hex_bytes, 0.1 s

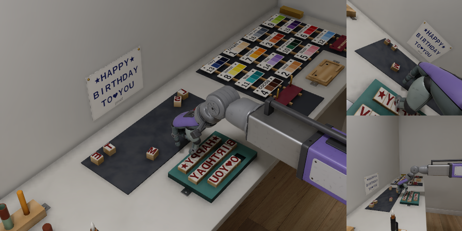R 16 880 928, 1 100 -1, -75 1 66, 17, tips 15 23 121, 15 73 123, 6 36 86, -8 31 78, -18 32 70. Base. Camera 1743, -1 64 77, 100 2 0

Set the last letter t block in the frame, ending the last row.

8A29138007FE7F980ED18800800800800800800800800800800800800800800800800800800
